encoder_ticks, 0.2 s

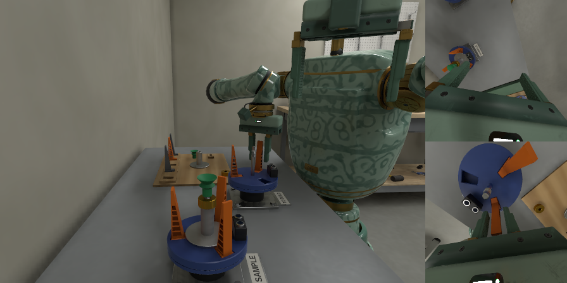R joints 95 7 -83 100 -135 121 16, 413 33 112, 0 0 -100, 58 -82 0, 32. L joints 140 48 -113 78 160 -130 102, 525 354 313, 0 0 -100, -48 88 0, 110. Torso joints 279. Base. Camera 854 599 330, -44 -86 -24, -89 46 0
3129,2133,1109,3186,514,3421,2226,32,3638,2593,762,2930,3871,572,3213,110,279,0,0,2048

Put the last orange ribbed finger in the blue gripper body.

3156,2131,1118,3183,535,3434,2203,32,3638,2594,762,2931,3871,572,3213,110,279,0,0,2048
